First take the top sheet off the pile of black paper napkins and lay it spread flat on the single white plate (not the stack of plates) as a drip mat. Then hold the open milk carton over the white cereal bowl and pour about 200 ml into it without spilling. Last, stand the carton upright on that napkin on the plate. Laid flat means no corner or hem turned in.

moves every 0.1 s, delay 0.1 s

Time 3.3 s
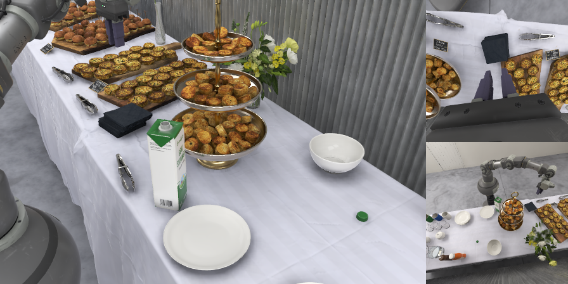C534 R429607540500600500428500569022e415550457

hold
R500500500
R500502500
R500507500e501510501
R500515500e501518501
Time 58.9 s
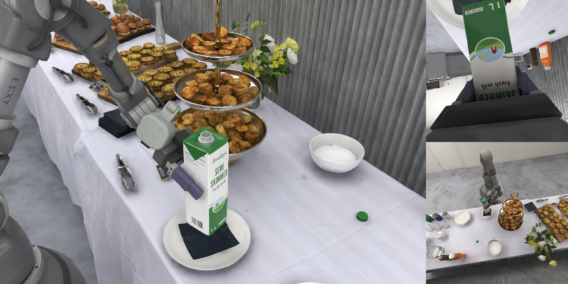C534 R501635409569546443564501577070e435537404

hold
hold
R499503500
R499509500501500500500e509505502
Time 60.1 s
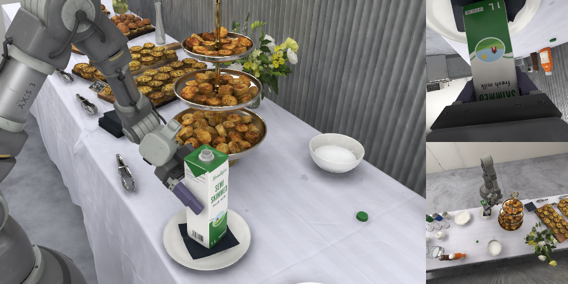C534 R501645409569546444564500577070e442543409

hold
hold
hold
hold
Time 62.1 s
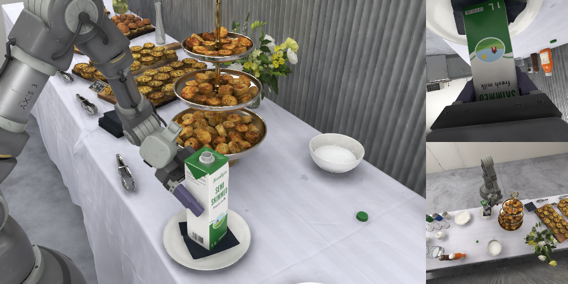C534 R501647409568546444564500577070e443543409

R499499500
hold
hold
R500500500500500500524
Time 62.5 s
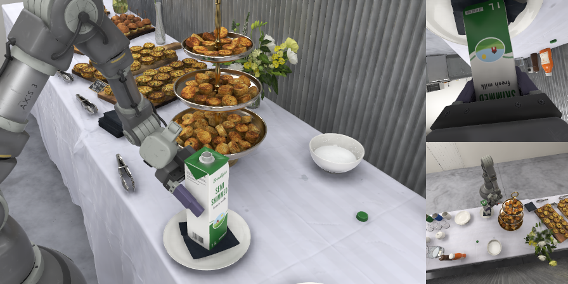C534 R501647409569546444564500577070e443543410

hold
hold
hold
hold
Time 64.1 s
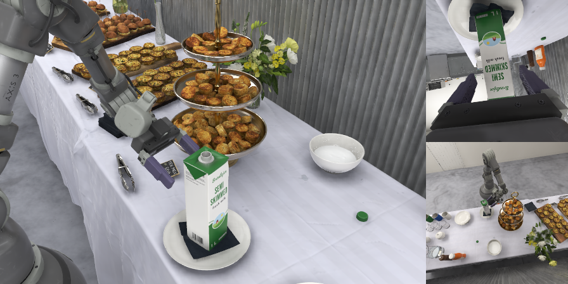C534 R486631421569546444563500577094e428535407

R495481504
hold
R499496500
hold
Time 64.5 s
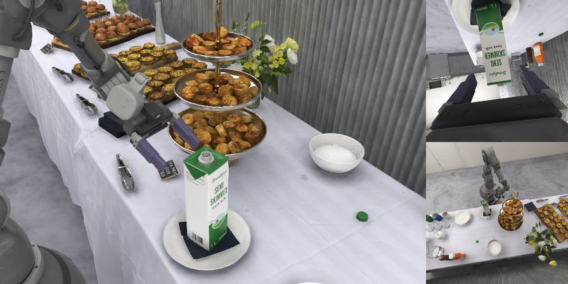C534 R484625423568546444564500577094e425533405

hold
hold
hold
hold
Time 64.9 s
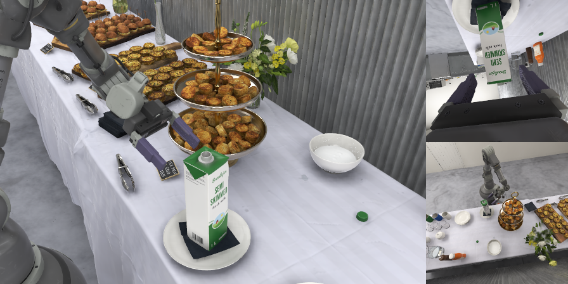C534 R484625423568546444564500577094e425533405

hold
hold
hold
hold
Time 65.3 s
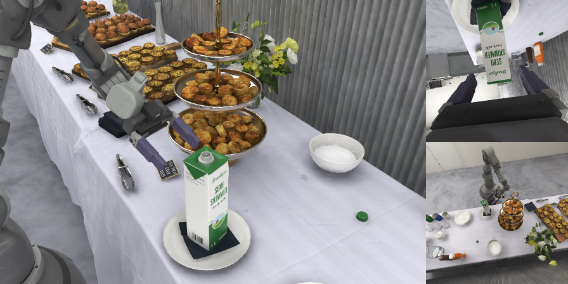C534 R484625423568546444564500577094e425533405

hold
hold
hold
hold
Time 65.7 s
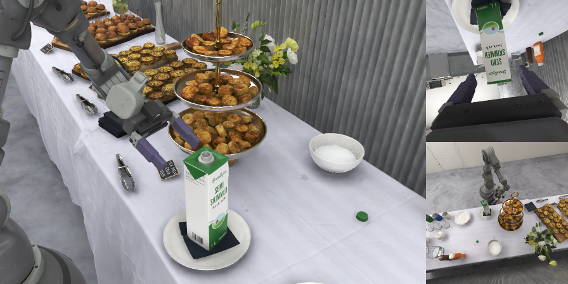C534 R484625423568546444564500577094e425533405

hold
hold
hold
hold
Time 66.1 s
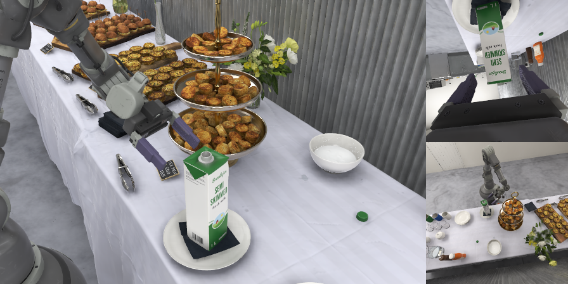C534 R484625423568546444564500577094e425533405

hold
hold
hold
hold
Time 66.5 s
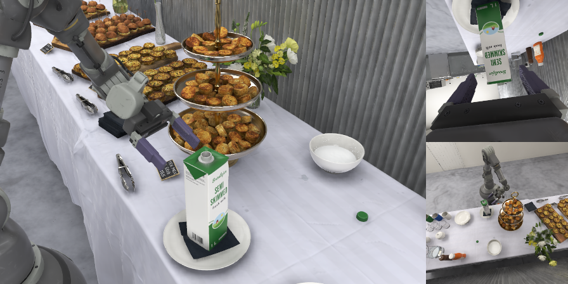C534 R484625423568546444564500577094e425533405

hold
hold
hold
hold
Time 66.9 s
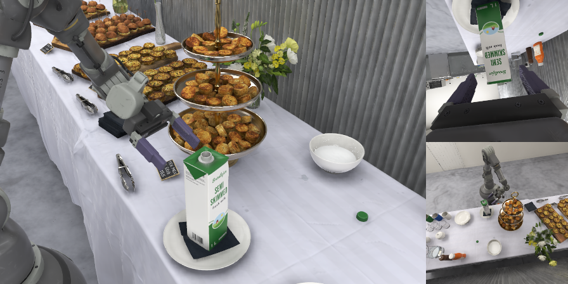C534 R484625423568546444564500577094e425533405

hold
hold
hold
hold
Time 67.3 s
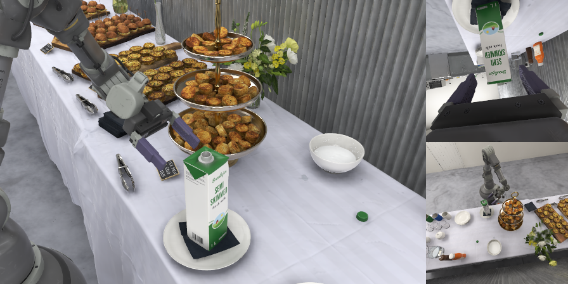C534 R484625423568546444564500577094e425533405

hold
hold
hold
hold
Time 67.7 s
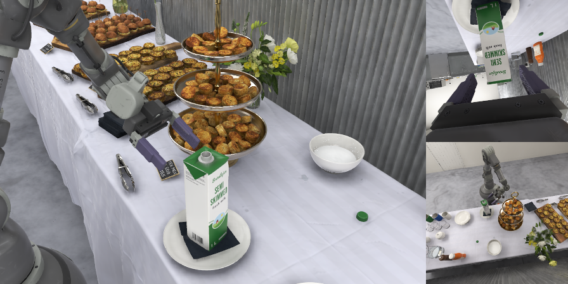C534 R484625423568546444564500577094e425533405

hold
hold
hold
hold
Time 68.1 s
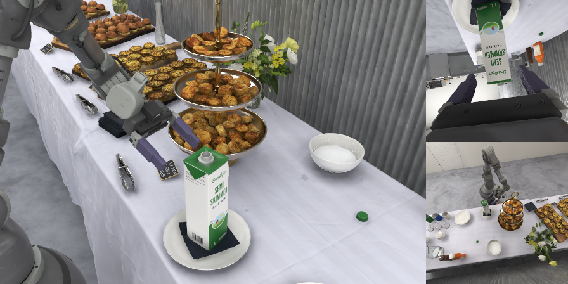C534 R484625423568546444564500577094e425533405

hold
hold
hold
hold
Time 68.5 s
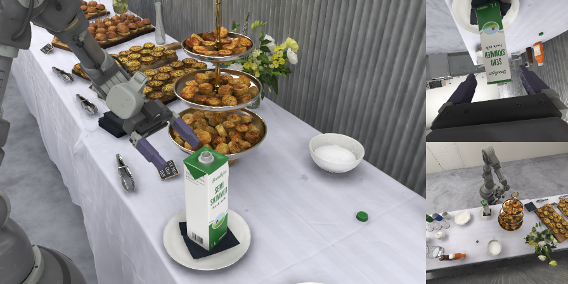C534 R484625423568546444564500577094e425533405

hold
hold
hold
hold
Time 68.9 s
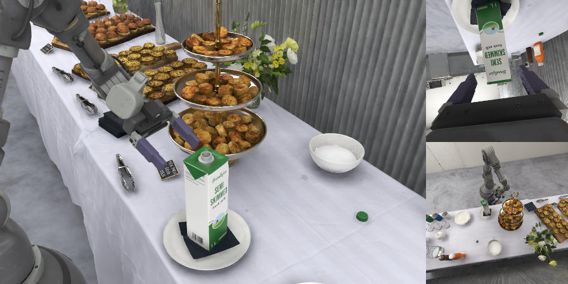C534 R484625423568546444564500577094e425533405

hold
hold
hold
hold
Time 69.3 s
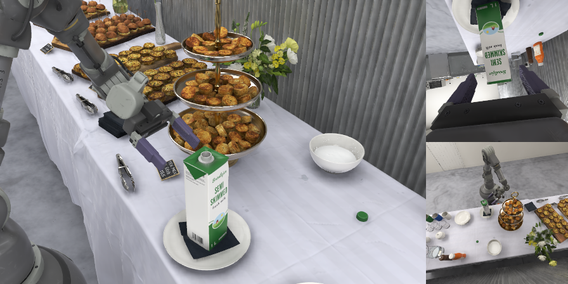C534 R484625423568546444564500577094e425533405

hold
hold
hold
hold
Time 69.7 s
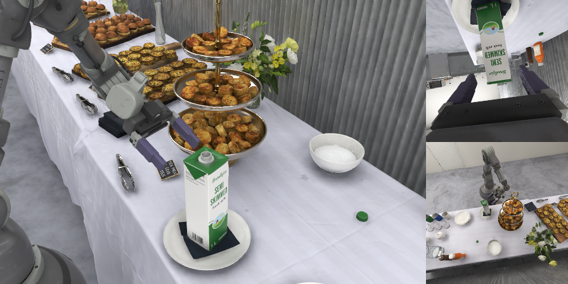C534 R484625423568546444564500577094e425533405

hold
hold
hold
hold
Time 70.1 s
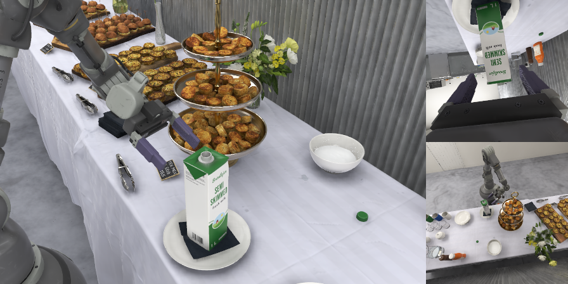C534 R484625423568546444564500577094e425533405

hold
hold
hold
hold
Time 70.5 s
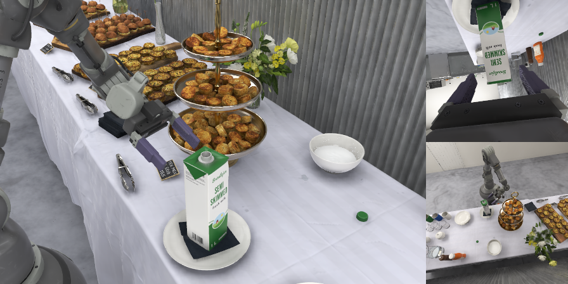C534 R484625423568546444564500577094e425533405

hold
hold
hold
hold
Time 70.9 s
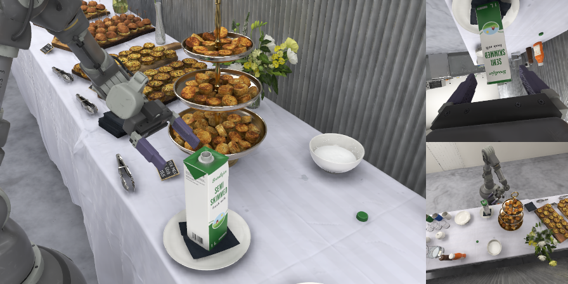C534 R484625423568546444564500577094e425533405

hold
hold
hold
hold
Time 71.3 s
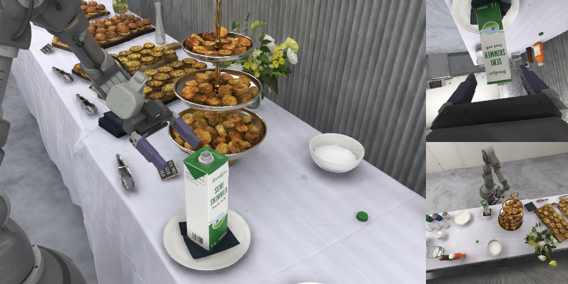C534 R484625423568546444564500577094e425533405

hold
hold
hold
hold
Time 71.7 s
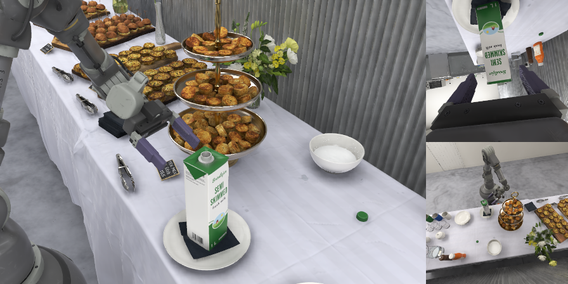C534 R484625423568546444564500577094e425533405

hold
hold
hold
hold
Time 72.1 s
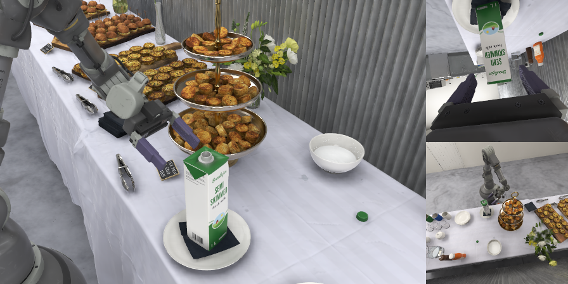C534 R484625423568546444564500577094e425533405

hold
hold
hold
hold
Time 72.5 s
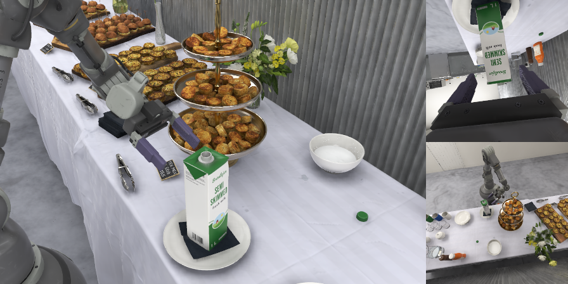C534 R484625423568546444564500577094e425533405

hold
hold
hold
hold
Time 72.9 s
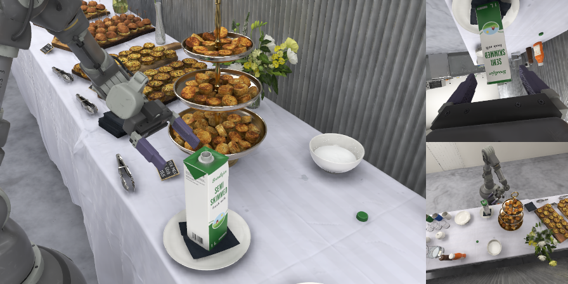C534 R484625423568546444564500577094e425533405

hold
hold
hold
hold
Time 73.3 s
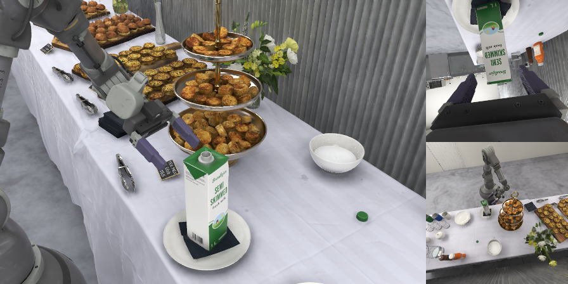C534 R484625423568546444564500577094e425533405

hold
hold
hold
hold
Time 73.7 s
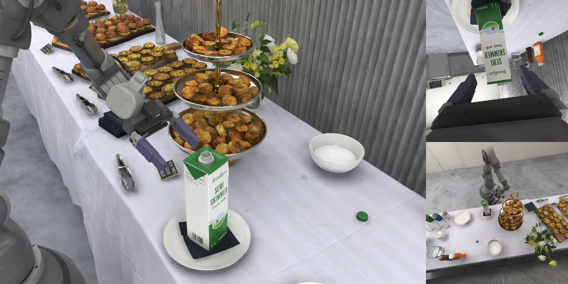C534 R484625423568546444564500577094e425533405

hold
hold
hold
hold
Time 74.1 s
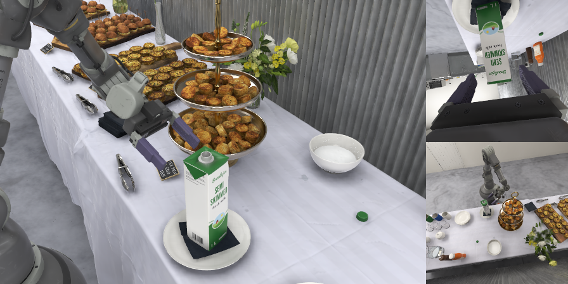C534 R484625423568546444564500577094e425533405

hold
hold
hold
hold
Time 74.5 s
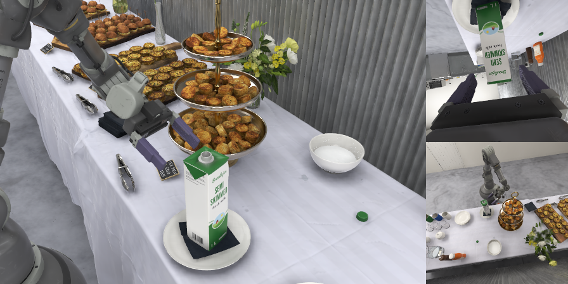C534 R484625423568546444564500577094e425533405

hold
hold
hold
hold
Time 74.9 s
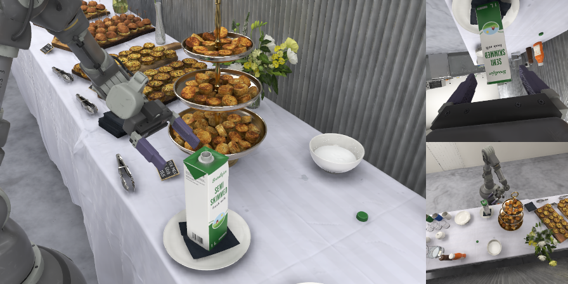C534 R484625423568546444564500577094e425533405

hold
hold
hold
hold
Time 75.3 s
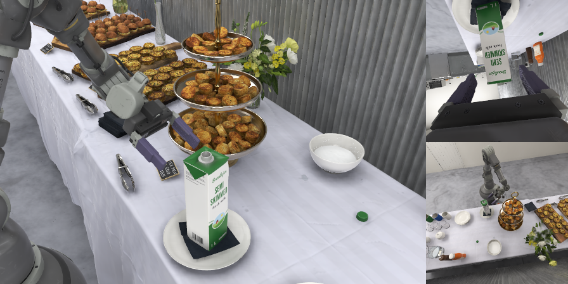C534 R484625423568546444564500577094e425533405

hold
hold
hold
hold
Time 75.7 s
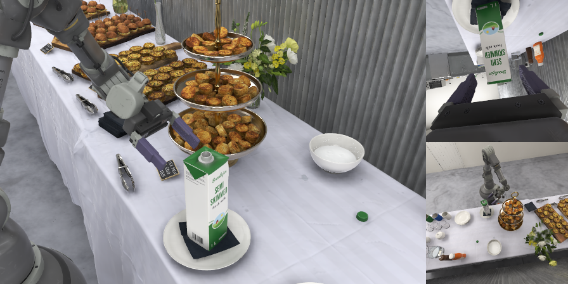C534 R484625423568546444564500577094e425533405

hold
hold
hold
hold
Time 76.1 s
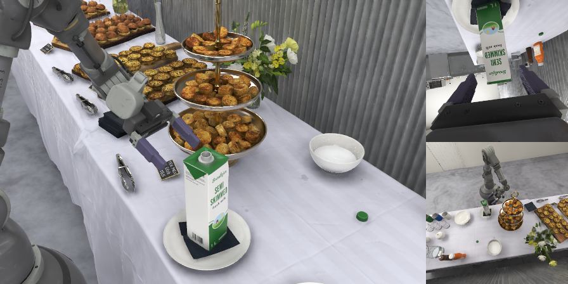C534 R484625423568546444564500577094e425533405

done
